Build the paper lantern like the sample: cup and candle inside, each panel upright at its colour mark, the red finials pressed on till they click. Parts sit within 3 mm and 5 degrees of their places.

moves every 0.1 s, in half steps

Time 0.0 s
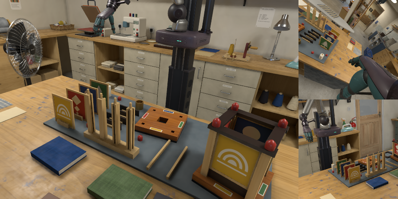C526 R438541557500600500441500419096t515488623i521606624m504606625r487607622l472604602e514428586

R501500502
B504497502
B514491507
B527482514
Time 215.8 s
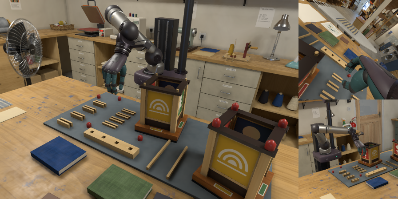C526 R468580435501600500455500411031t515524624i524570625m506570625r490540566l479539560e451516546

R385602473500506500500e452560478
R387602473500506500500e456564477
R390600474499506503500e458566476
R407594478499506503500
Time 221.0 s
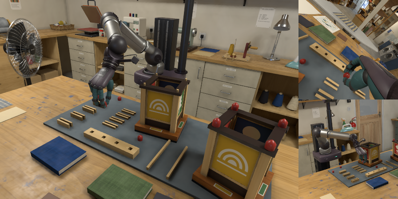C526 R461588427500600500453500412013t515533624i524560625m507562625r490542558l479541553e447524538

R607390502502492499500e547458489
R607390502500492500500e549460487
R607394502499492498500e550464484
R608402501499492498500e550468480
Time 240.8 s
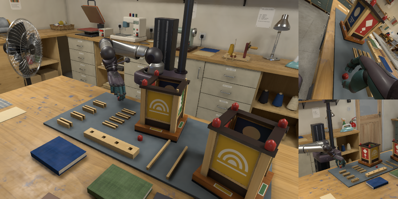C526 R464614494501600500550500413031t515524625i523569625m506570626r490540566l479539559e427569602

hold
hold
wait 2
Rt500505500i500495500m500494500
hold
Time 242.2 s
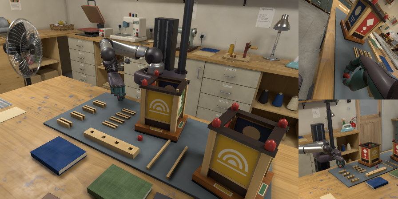C526 R464615494500600500550500413013t515531624i524559625m506559625r490540565l479539559e427569602

Ri499497499
Rt501508498m500495498r500500497l501500497
Rr500500497
Rl501501498
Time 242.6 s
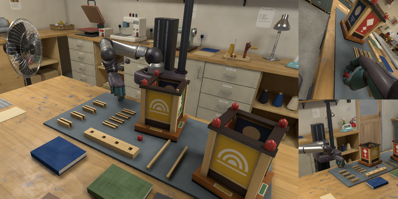C526 R464615494500600500550500413012t516532624i523560625m506559626r491540561l479539556e427569602

Rt500508498r500500497l500501498
hold
R503496501e499506498
R503486501r499501499l500501499
R506472498
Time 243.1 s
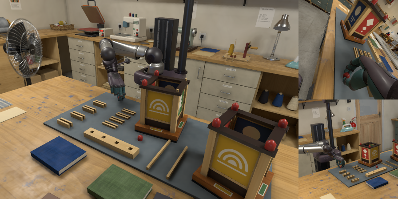C526 R464615494500600500550500413012t516532624i523560625m506559626r490540559l479540553e427570602

R516446491
R529422482500498500500r500502499l500501499e494456470
R552400468500496500500e493438440
R572388455e493424421
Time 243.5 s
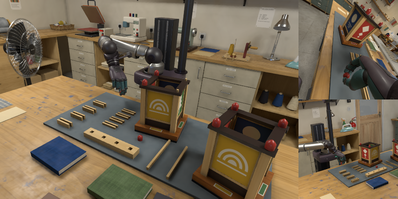C526 R468604491500600500551499414012t516532624i523560625m506559626r490542557l478542552e426563597

R586380445500496500500e498412406
R593378442500496500500e506408398
R595376442500494500500e515408394
R597376441e524410395
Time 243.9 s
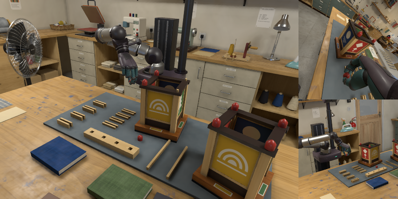C526 R480587483500600500552500415012t516532624i523560625m506559626r490542557l478542552e427548581

R597376441500496500500e533412396
R597378441500496500500
R599388440500494500500
R603402436
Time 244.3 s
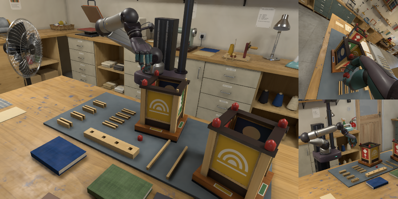C526 R497564471500600501555501416012t516532624i523560625m506559626r490542557l478542552e433534564

R616432429500494500500e563438390
R626462422499494498500e569450383
R634488417499494498500e573462377
R634502415497494499500e579470381
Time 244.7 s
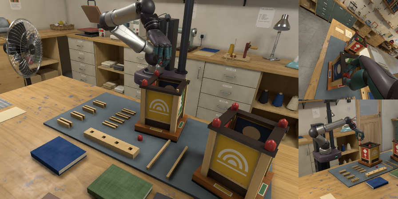C526 R517556458500600501558501418012t516532624i523560625m506559626r490542557l478542552e444524545

R624506423498494501500t499507498e579478392
R607510434498494501500e572488408
R580506452e554496432
R552506468
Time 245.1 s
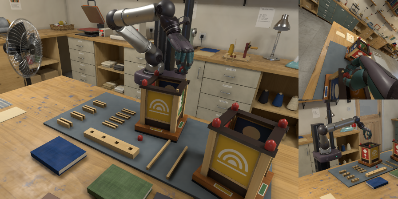C526 R536557446500600501561501420013t515532624i523560625m506559626r490542557l478542552e456521529

R527502482
hold
hold
hold
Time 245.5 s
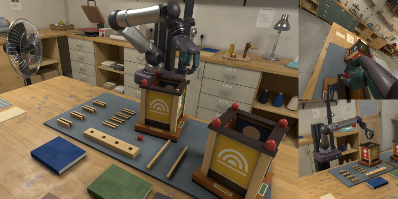C526 R539558444500600501561501420013t515532624i523560625m506559626r490542557l478542552e459521526

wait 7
R498498505
R496498506
hold
hold
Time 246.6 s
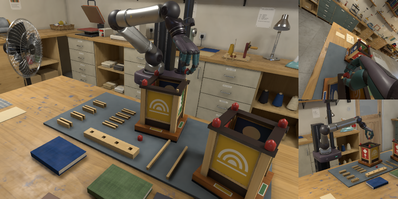C526 R539558444500600501561501420013t515532624i523560625m506559626r490542557l478542552e459521526

hold
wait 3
R502508504498500501500
R502518504
R502524504
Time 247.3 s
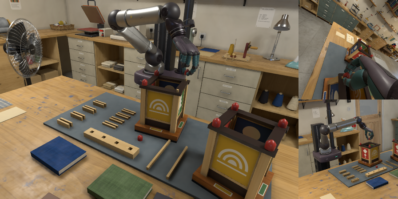C526 R539559444500600500561500420013t515532624i523560625m506559626r490542557l478542552e458521526

R499524503
R499522503
R499516503
R499514503
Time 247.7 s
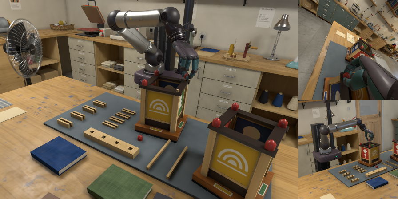C526 R539563444500600500561500420013t515532624i523560625m506559626r490542557l478542552e458522526

R499510503
R499508503
hold
hold
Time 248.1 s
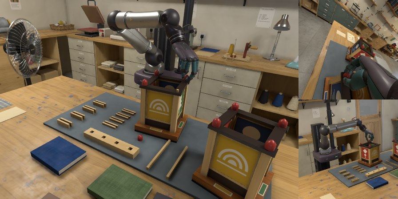C526 R539564444500600500561500420013t515532624i523560625m506559626r490542557l478542552e458522526

hold
Rt501508498
hold
hold
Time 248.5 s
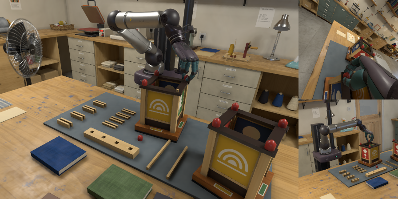C526 R539564444500600500561500420013t515532624i523560625m506559626r490542557l478542552e457522526

R500496504t500504499i500498499m500498499
Rt499500500i500499500m500500501
R500494504t500498500i500502500m500502500
R498494501t500496500i500505500m500504500
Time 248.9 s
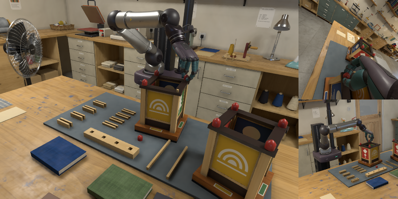C526 R539564444500600500561500420015t515531625i524560626m506561626r490542557l478542552e458522526

R491488495498498501500t500491500i500510500m500510499r500500502l500499501
R480482489498494501500t500493500r500500503l500498504
R458474472500488500500t500497500i500505500r500500504l500500503e486530482
R435468453500484500500i500501500m500501500r500500504l501499504e482542473
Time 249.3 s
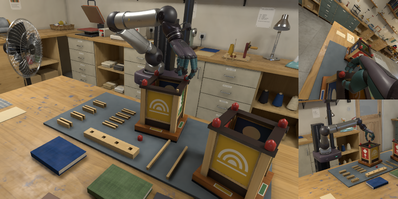C526 R535561441499600499564500423032t515524625i524570625m506570625r490542561l478541555e457523526

R409466431499478498500r500497504l501499504e485556459
R392468417499472498500r500498504e494560448
R380472409500470500500e508560441
R379478409500468500500l500500501e525554434
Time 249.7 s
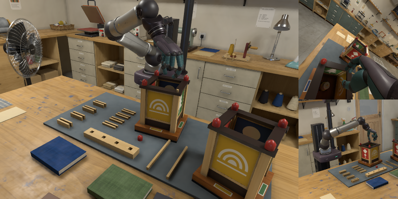C526 R518556427500600499575500433031t515524625i524570625m506570625r490540565l479539559e455533518

R391498419500472500500e531548438
R410524433500476500500e527546446
R432566450500484500500e508552462
R451604464500488500500e486562477
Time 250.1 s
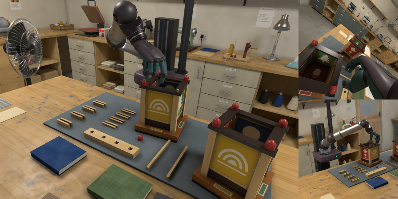C526 R504561416501600500583500444031t515524625i524570625m506570625r490540566l479539560e459541509

R463634474500492500500e471572488
R468650481498492501500e465580493
R473656483498494501500e467584494
R476656484498494501500e474586494
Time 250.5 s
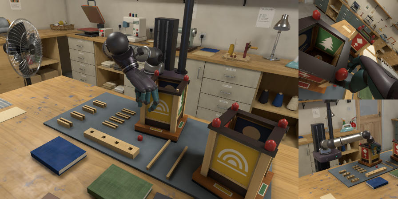C526 R498586412500600500585500447031t515524625i524570625m506570625r490540566l479539560e454553507

R477642486500494500500
R480624489
R486592493500496500500
R492562497
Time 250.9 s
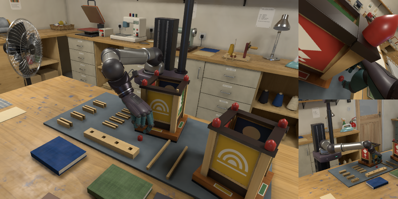C526 R495606409500600500586500450031t515524625i524570625m506570625r490540566l479539560e452564506

R496532500
hold
hold
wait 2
R499504503
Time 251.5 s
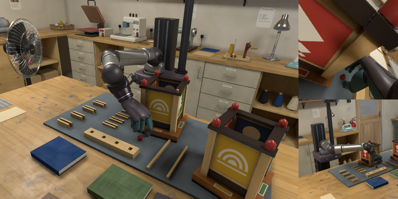C526 R495609409500600500587500450031t515524625i524570625m506570625r490540566l479539560e451566506

R499512503
R501522502
R501528502
R501528502
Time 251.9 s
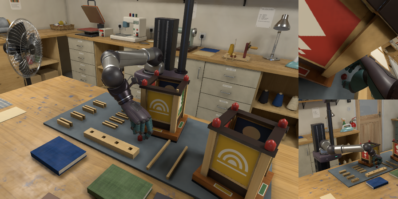C526 R495612409500600500587500450031t515524625i524570625m506570625r490540566l479539560e451568506

R499524503
R499514503
hold
hold
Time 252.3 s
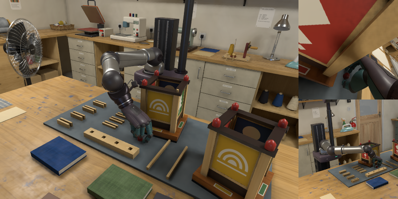C526 R495615409500600500587500450031t515524625i524570625m506570625r490540566l479539560e451569506

hold
hold
Rt500506500i500495500m500495500
hold
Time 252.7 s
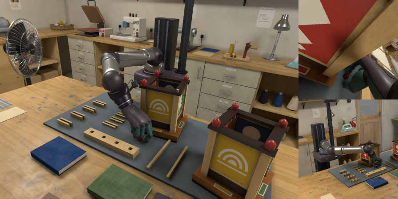C526 R495615409500600500587500450031t515524625i524569625m506570626r490540566l479539560e451569506

Rt500506500i500494500m500494500
Rt500505500i500494500m500494500
Rt500505500i500494500m500494500
Rt500506500i500494500m500494500
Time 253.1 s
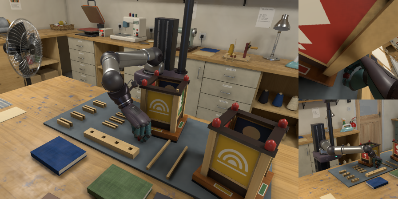C526 R495615409500600500587500450016t515530625i524561626m506561626r490540566l479539560e451569506

Rt500503500i500494500m500497500
Rt500505498i500498499m500498499
Rt501510497i499497499m500496498r500500499l500500498
Rt501512497r500500497
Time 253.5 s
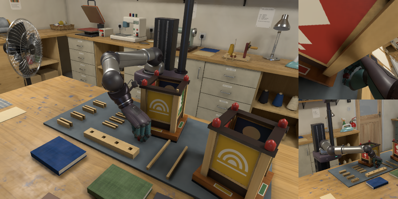C526 R495615409500600500587500450014t515530625i524559626m506559626r490540565l479539559e451569506

Ri499496498m500496498l501500497
Rr500500497
Rm500495498r500500497l501501498
Ri499496499r500500497l500500498
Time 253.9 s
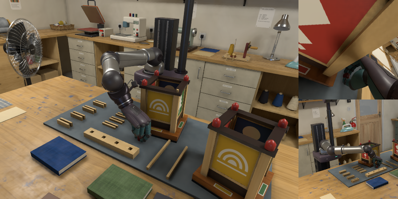C526 R495615409500600500587500450013t515531625i524559625m507559626r490540562l479540556e451569506

hold
Rr500501498l500500498
R501498502
R501490502e502504499
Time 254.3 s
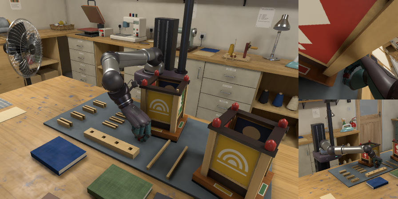C526 R495615409500600500587500450013t515531625i524559626m507559626r490541559l479540554e451569506

R503476503t501510497m499495498r499501499l500501499e503500497
R508450503
R513424505
R522396506500502500500
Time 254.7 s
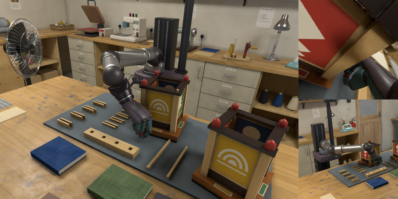C526 R496611409500600500587500450013t515532625i524559626m506560626r490542558l478541553e452567506

R529374508500504500500
R533358508t500508498r500501499e530432494
R534352510500504500500t500507498i500497499m500496498r500501500
R534352510500504500500r500500501l501500501
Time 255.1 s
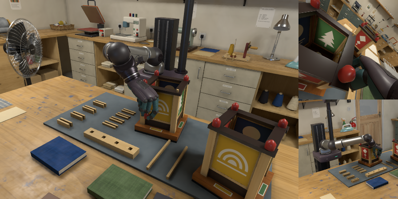C526 R501588410500600500586500448013t515531625i524559626m506559626r490542558l478541553e456555505

R536354509500504500500
R536370509500504500500
R539390510500506500500e546450492
R553422513500506500500
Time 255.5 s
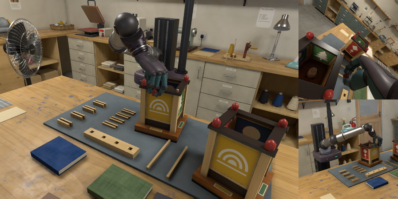C526 R507566411500600500584500446013t515531625i524559626m506559625r490542559l479541554e463544504

R571448516500510500500
R585468517500510500500t501508498
R588476520498510501500
R573484515497508499500i499496499
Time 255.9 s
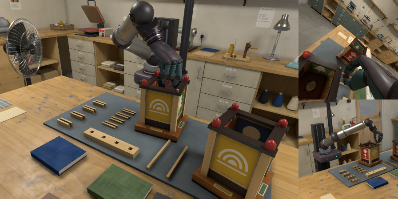C526 R520559413500600500581500442013t515531625i524559626m506559625r490542559l479541554e468539504

R551490514499506498500t500509498
R527494508499504498500
hold
Rt501509498
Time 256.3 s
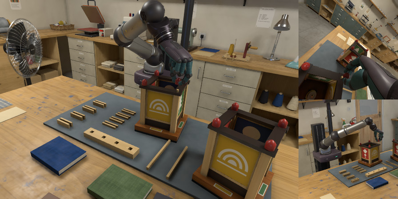C526 R527558414500600500580500439013t515531625i524559626m506560625r490542559l479541554e469537504

hold
hold
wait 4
R499510503
R500520504500502500500
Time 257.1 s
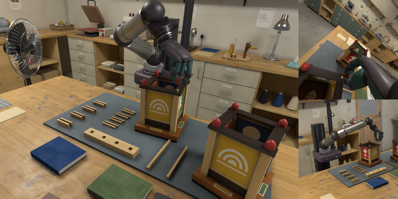C526 R527558414501600500580499439013t515531625i524559626m506560625r490542559l479541554e469537504

R500526504
R500524504e491514495
R499520503
R501516502
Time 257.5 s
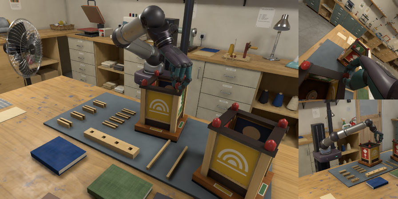C526 R527562414500600500579500439013t515531625i524559626m506560625r490542559l479541554e467539505

R499512503
R500510504
hold
hold
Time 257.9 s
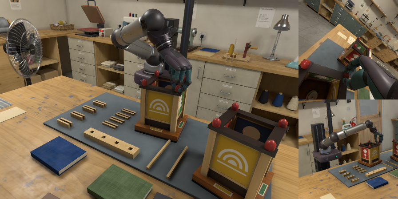C526 R527564415500600500579500439013t515531625i524559626m506560625r490542559l479541554e466540505

hold
hold
R499498503
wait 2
Rt501504499i499498499m500498499
R499496503t501500500i500499500m500499500
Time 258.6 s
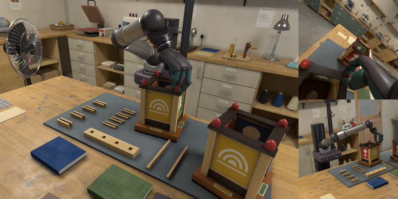C526 R527564414500600500579499439014t515531625i524559626m506560626r490542559l479541554e466540505

R499494503t500498500i500502500m500502500
R499492503t500496500i500504500m500504500
R500486504t500491499i500512499m500510499r500500502l500499501
R500476504t500494500i500510500r500500503l500500502
